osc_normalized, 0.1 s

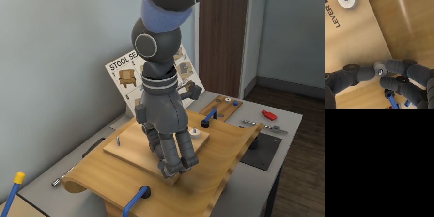R 496 -516 221, 0 0 -100, -21 98 0, 10, tips 0 -19 160, 15 17 160, -15 11 160. Base. Camera 601 -107 625, -21 -81 -54, -95 29 -7

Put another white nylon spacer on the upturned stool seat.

[-0.016, -0.017, 0.049, 0.003, 0.002, -0.014, 0.80, 0.000, -0.008, 0.002, 0.000, 0.007, 0.002, 0.000, 0.007, 0.002, 0.000, 0.000, 0.000]
